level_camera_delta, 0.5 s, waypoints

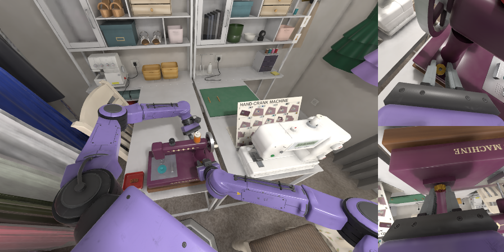R 66 595 292, -18 69 70, -96 1 -27, 25. L 47 596 409, 38 71 -59, -83 -1 -56, 25. Base. Camera 719, 0 74 67, 100 0 0

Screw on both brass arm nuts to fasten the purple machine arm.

R498501500502623502475 L500501500500621498475 B500500500
